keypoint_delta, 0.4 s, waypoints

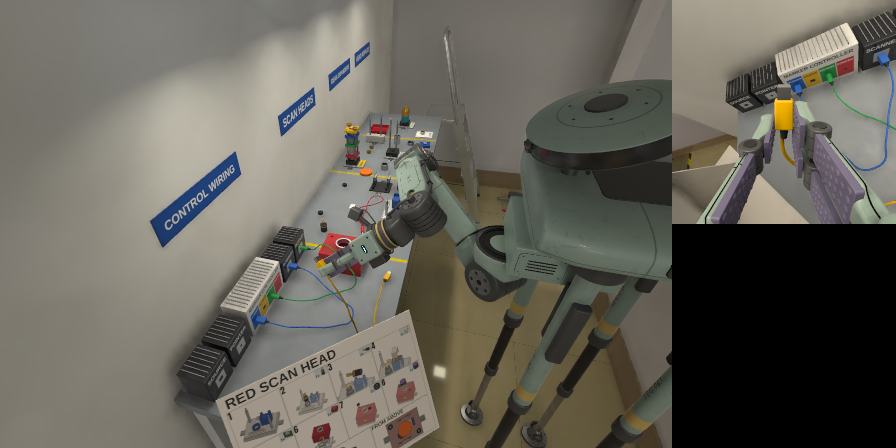R -45 550 560, -77 63 8, 41 40 82, 16. Base. Camera 1672, -3 61 79, 100 5 0

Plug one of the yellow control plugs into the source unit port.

R401561441505504486481484466 B500500500
